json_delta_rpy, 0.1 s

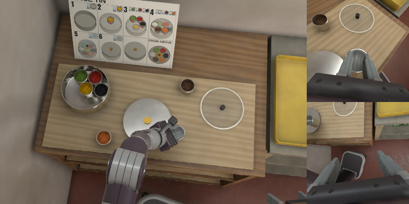R 310 -265 279, 30 32 -90, 41 -90 -18, 94. L 425 118 127, 48 -44 -76, -67 -74 0, 28. Base. Camera 126 115 1423, 28 9 -96, 35 -94 1

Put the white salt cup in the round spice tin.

{"left": {"position": {"x": 2.6, "y": 20.8, "z": 2.9}, "rotation": {"roll": -0.1, "pitch": 0.0, "yaw": 4.1}, "grip": 0.31}}
